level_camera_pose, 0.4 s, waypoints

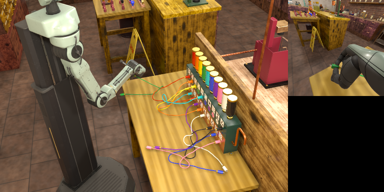R -154 1279 1896, -34 90 28, 63 0 77, 2, tips 22 40 128, 24 69 130, 8 54 76, -14 50 67. Base. Camera 1331, -4 61 79, 100 6 0
R462820724466590528563500577002t500500500i500500500m500500500r500500500 B500500500

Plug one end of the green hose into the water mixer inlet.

R473804708474590535582502557000t503518491i504483490r500502500
